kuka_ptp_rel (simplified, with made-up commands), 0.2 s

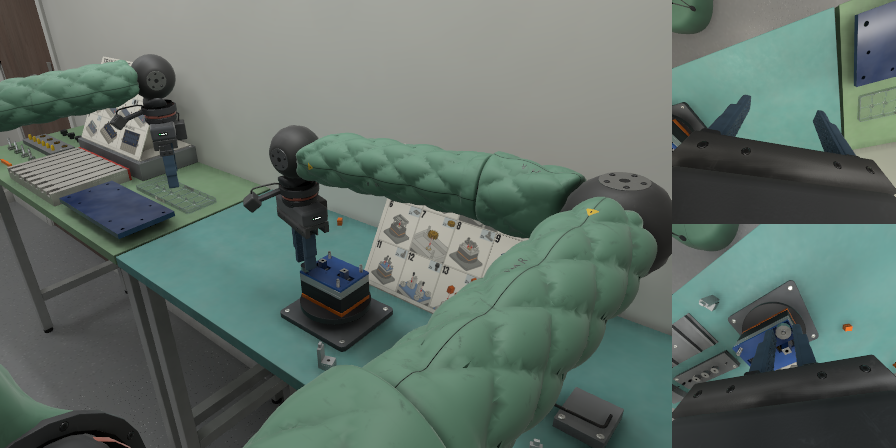R joints 92 21 -92 102 -89 88 -69, 716 86 977, 0 0 -100, 51 86 0, 24. L joints 104 63 -98 98 96 -93 -10, 785 459 1064, 0 0 -100, 71 71 0, 88. Torso joints 641. Camera 6 -388 1487, 77 44 -46, 47 -88 -5

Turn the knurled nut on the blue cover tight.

R: PTP_REL {A1 -0.31, A2 0.05, A3 0.27, A4 0.03, A5 -0.27, A6 0.15, A7 -24.00}
L: PTP_REL {A1 0.04, A2 -0.03, A3 0.02, A4 -0.04, A5 0.03, A6 -0.06, A7 -0.01}
SET_torso({t1 -0.8})
